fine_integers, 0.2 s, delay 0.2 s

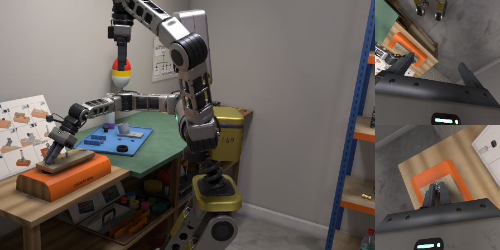R 579 -26 117, 47 41 -79, 66 -75 0, 12. L 308 147 514, 0 0 -100, 0 100 0, 110. Base. Camera 241 1430 696, -11 -95 -28, -99 10 7
57875,-2612,11704,-25937,-9782,-8977,1230,30796,14740,51405,-5,-31410,47,11000,0,0,0

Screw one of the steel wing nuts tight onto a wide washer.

57813,-2554,11007,-25913,-9812,-8917,25,30793,14737,51413,-6,-31410,46,11000,-20,3,2
